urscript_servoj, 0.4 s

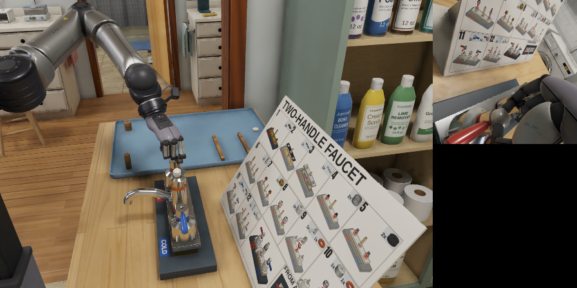R joints 110 22 -89 137 85 -32 -3, -28 -479 998, -3 -1 -100, -91 -42 3, 8, tips 14 24 90, 15 53 91, 5 38 53, -8 36 47. Torso joints 806. Base. Camera -715 -450 1438, 85 -16 -50, -19 -98 -1
servoj([1.9164, 0.3794, -1.5589, 2.3834, 1.4777, -0.5637, -0.0515])
rq_move(228)
set_thumb([0.014, 0.024, 0.090])
set_index([0.015, 0.053, 0.091])
set_middle([0.005, 0.038, 0.053])
set_ring([-0.008, 0.036, 0.047])
set_torso([0.806])
set_base([0.000, 0.000, 0.0000])

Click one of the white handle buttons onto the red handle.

servoj([1.9077, 0.3687, -1.5690, 2.3818, 1.4463, -0.5802, -0.0165])
rq_move(217)
set_thumb([0.015, 0.021, 0.091])
set_index([0.015, 0.056, 0.092])
set_middle([0.005, 0.037, 0.053])
set_ring([-0.008, 0.035, 0.047])
set_base([0.000, 0.000, -0.0005])
